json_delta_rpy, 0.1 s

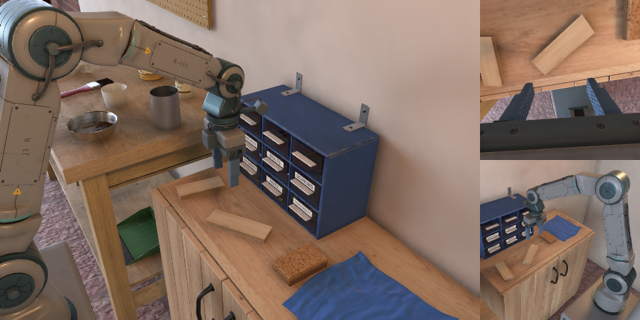R 522 74 175, 0 0 -100, -6 -100 1, 72. Camera 146 -629 716, 43 73 -54, 86 -51 -1

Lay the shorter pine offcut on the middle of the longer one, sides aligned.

{"arm": {"position": {"x": -1.0, "y": 20.8, "z": -8.8}, "rotation": {"roll": -0.1, "pitch": 0.0, "yaw": -0.6}}}
